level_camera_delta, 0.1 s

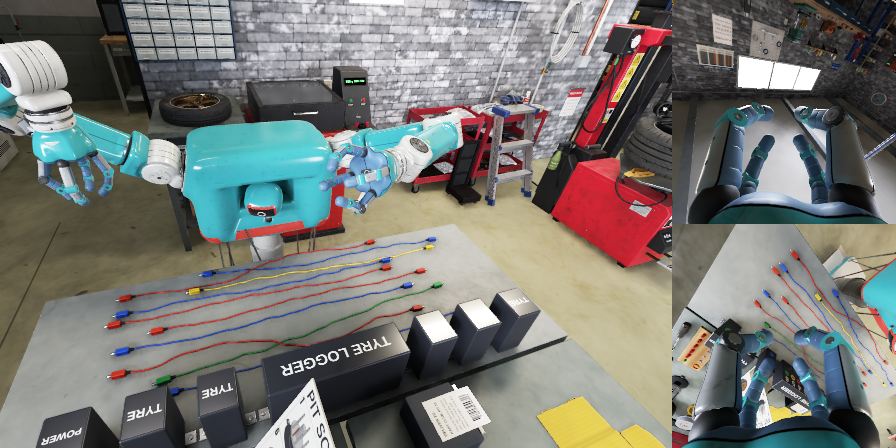R -446 350 532, 0 100 0, 94 0 34, 36, tips 0 -25 123, 24 0 123, 0 24 123, -24 0 123. L 17 250 435, -65 -14 -74, 28 87 -41, 36, tips 0 24 123, 24 0 123, 0 -25 123, -24 0 123. Base. Camera 1591, 3 60 80, 100 -6 0

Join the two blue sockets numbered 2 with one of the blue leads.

R500500500500500500501t500500501i500500500m500500500r500500500 L570550497548476537501t500500501i500500500m500500500r500500500 B500500500
